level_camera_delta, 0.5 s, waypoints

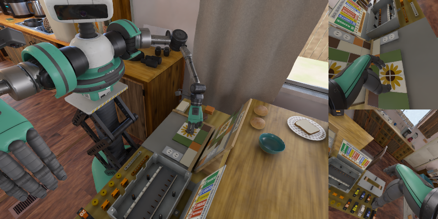R -218 265 164, 0 100 -1, 85 0 -53, 96, tips 15 -12 123, 21 106 124, 4 106 125, -13 107 122, -28 104 102. L 160 697 653, 2 99 12, 13 -13 98, 57, tips 15 -11 125, 24 -83 125, 6 -83 125, -9 -40 65, -21 -40 59. Base. Camera 1556, 1 66 75, 100 -2 0

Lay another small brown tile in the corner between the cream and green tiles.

R500500500 L571501598490426498501t500500500i500501500m500500500r500500500l500500500 B500500500
